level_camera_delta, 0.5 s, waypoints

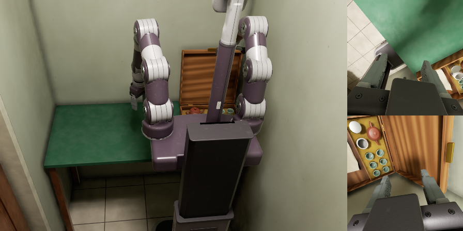R 303 904 1483, -6 87 49, -12 -49 86, 62. L -110 1047 1270, 0 100 1, 61 0 79, 70. Base. Camera 1350, 4 66 75, 100 -6 0

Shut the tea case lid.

R485492640501501501500 L500500500 B500500500
